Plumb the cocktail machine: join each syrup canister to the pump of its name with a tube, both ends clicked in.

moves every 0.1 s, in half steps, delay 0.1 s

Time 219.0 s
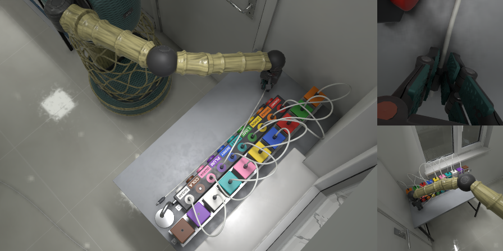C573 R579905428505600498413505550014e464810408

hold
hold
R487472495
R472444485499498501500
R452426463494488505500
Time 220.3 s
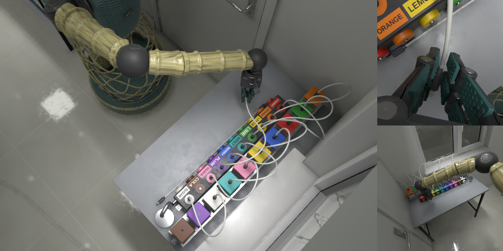C573 R546877398496595470400496503014e436778390

R420462410470464501500
R422466409468466498500
R425468409463470493500
R426470407461476490500
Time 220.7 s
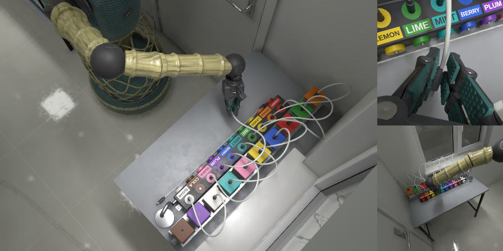C573 R529870378507586449403495478014e417765384

R428470409458484488500e423458485
R428472406457490483500
R431474403455496482500
R433476401457500483500
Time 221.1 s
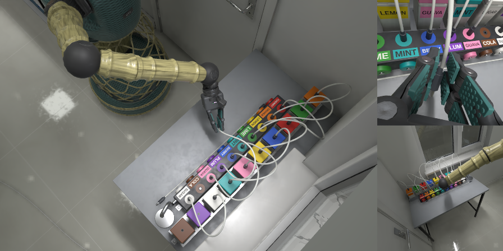C573 R514863358522564427405497468014e402757381

R436476398455504485500
R439480395455508485500
R442482392454512483500
R452486388455514485500
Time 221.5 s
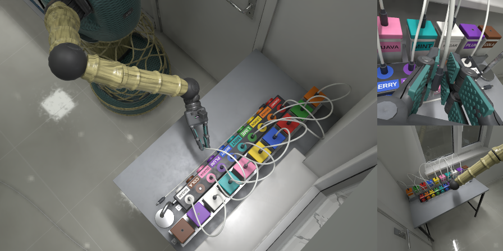C573 R500858335526535410404498472014e395759377

R464490386455516487500e527536485
R483496384461516490500e541544486
R503502384469512493500e546552484
R514504390483508497500e530548482
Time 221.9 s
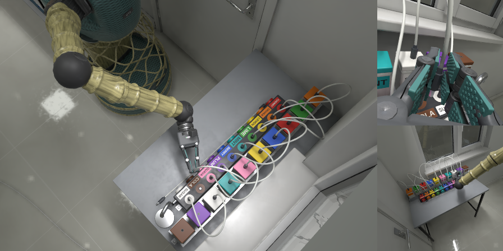C573 R494856308517503402402500483014e402767374

R517502396e513540482
R516498400e503534483
R515500406e505534485
R515500420e506530486
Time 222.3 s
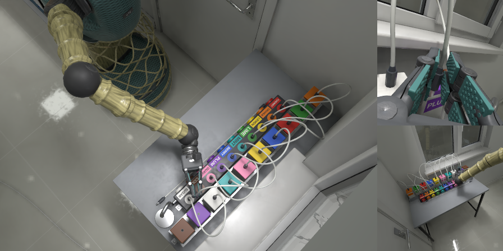C573 R497857289516500401401500484014e404775370

R512500439e507524490
R507498469
R503500492
R503498500
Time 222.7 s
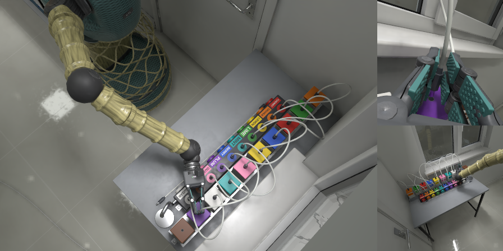C573 R499857278516500401401500484014e404778369

hold
hold
hold
hold
